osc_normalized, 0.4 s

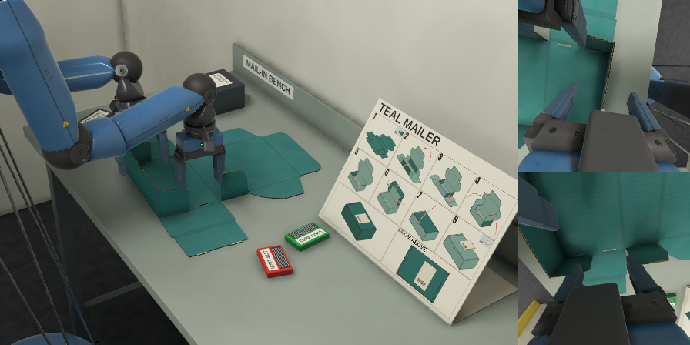R 460 -109 77, -3 0 -100, 100 1 -3, 80. L 361 -16 93, 1 -34 -94, -100 -1 0, 94. Base. Camera -95 -1494 1055, 38 75 -54, 89 -45 1

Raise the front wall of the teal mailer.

[0.000, 0.000, 0.000, 0.000, 0.000, 0.000, -0.70, -0.011, -0.053, -0.209, 0.000, 0.000, 0.000, -0.99, 0.000, 0.000, 0.000]
